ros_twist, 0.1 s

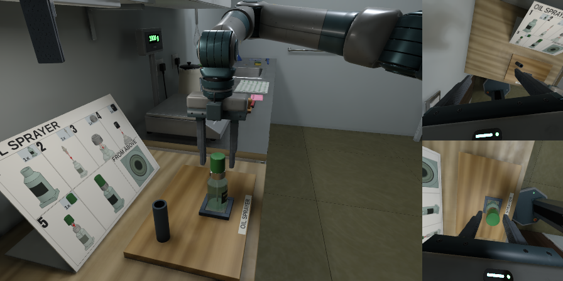R 468 -303 169, -1 0 -100, -93 36 1, 60. L 692 -18 452, 0 0 -100, 0 -100 0, 128. Camera 566 211 481, -14 -89 -44, -99 16 0

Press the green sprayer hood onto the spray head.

right_twist: {linear: {x: -0.002, y: 0.006, z: 0.112}, angular: {x: 0.00, y: 0.00, z: 0.00}}
right_gripper: {position: 0.060}
left_twist: {linear: {x: -0.004, y: 0.003, z: 0.001}, angular: {x: 0.00, y: 0.00, z: 0.00}}
left_gripper: {position: 0.128}
